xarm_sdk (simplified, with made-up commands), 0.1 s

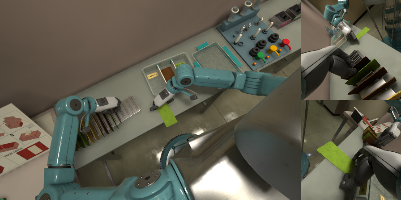R 352 90 -1, 0 0 -100, -6 100 0, 32, tips 17 15 108, 16 81 109, 6 44 74. L 405 304 62, 1 0 -100, -12 99 0, 4, tips 15 -37 124, 21 -55 125, 4 -56 125. Base. Camera 134 204 786, 32 -9 -94, -40 -91 -5
right.set_servo_cartesian([351.9, 89.5, -1.3, -179.8, 0.0, -176.5])
right.set_gripper_position(287)
right.move_thumb(16.6, 14.8, 108.1)
right.move_index(15.8, 80.6, 108.9)
right.move_middle(6.2, 43.8, 74.0)
left.set_servo_cartesian([404.6, 303.5, 62.3, -179.9, 0.3, -173.2])
left.set_gripper_position(34)
left.move_thumb(14.9, -36.6, 124.1)
left.move_index(21.4, -54.9, 125.1)
left.move_middle(3.8, -56.0, 125.2)
base.move(0.0, 0.0, 0.0)

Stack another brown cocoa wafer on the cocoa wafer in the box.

right.set_servo_cartesian([351.9, 89.3, -1.6, -179.7, 0.0, -176.5])
right.set_gripper_position(256)
right.move_thumb(14.7, 16.0, 109.7)
right.move_index(15.8, 75.9, 108.8)
right.move_middle(6.2, 43.8, 71.0)
left.set_servo_cartesian([404.7, 303.6, 62.2, -179.9, 0.3, -173.2])
left.set_gripper_position(0)
left.move_thumb(14.9, -39.7, 124.1)
left.move_index(21.4, -51.5, 125.0)
left.move_middle(3.8, -51.0, 125.2)
base.move(-0.2, -0.1, 0.0)
